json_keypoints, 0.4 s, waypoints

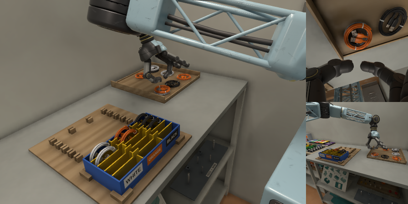R 733 -197 950, -33 -12 -93, -20 -96 19, 13, tips 0 -19 158, 30 122 159, 0 17 160, -30 125 157. Base. Camera 136 476 1339, 62 -62 -49, -73 -68 -5
{"arm": {"points": [773.0, -183.0, 1061.9, 736.0, -181.4, 946.5, 729.6, -212.9, 952.8], "thumb": [0.0, -19.2, 157.8], "index": [30.3, 122.0, 159.5], "middle": [0.0, 16.9, 159.9], "ring": [-30.3, 124.8, 156.9]}, "base": [0.0, 0.0, 0.000]}

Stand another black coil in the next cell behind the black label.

{"arm": {"points": [824.8, -271.9, 1041.4, 787.3, -248.2, 928.7, 768.2, -274.1, 934.3], "thumb": [0.0, -19.4, 157.9], "index": [30.3, 125.9, 155.5], "middle": [0.0, 17.0, 159.8], "ring": [-30.3, 125.1, 157.0]}, "base": [-0.1, 0.0, 0.000]}
